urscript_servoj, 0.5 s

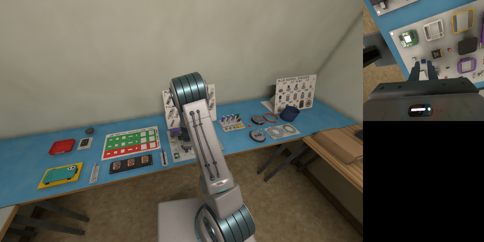R joints -18 41 -15 120 26 22 77, 487 45 32, 0 0 -100, 100 -9 0, 19. Torso joints 581. Base. Camera 5 140 771, 71 -9 -70, -13 -99 0
servoj([-0.3209, 0.7192, -0.2570, 2.0942, 0.4605, 0.3781, 1.3513])
rq_move(211)
set_torso([0.581])
set_base([0.000, 0.000, 0.0000])

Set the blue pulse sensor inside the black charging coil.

servoj([-0.3071, 0.7409, -0.2412, 2.0882, 0.4690, 0.3616, 1.3409])
